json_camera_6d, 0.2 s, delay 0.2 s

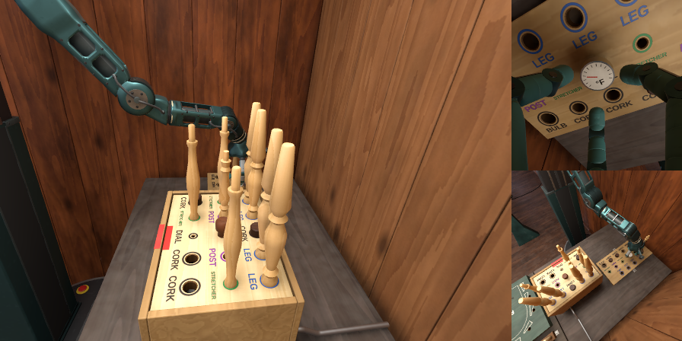R -65 24 995, -8 89 44, -71 26 -66, 53, tips 0 -35 152, 30 17 152, -30 17 152. Base. Camera 557, 8 -90 -44
{"arm": {"position": [-0.065, 0.024, 0.995], "rotation": [0.701, 0.365, -0.613, -0.709, 0.257, -0.657], "gripper": 0.053, "thumb": [0.000, -0.035, 0.152], "index": [0.030, 0.017, 0.152], "middle": [-0.030, 0.017, 0.152]}, "base": [0.000, 0.000, 0.000]}

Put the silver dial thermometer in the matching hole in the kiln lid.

{"arm": {"position": [-0.065, 0.048, 1.005], "rotation": [0.706, 0.363, -0.608, -0.704, 0.259, -0.661], "gripper": 0.043, "thumb": [0.000, -0.030, 0.152], "index": [0.026, 0.015, 0.152], "middle": [-0.026, 0.015, 0.152]}, "base": [0.000, 0.000, 0.000]}
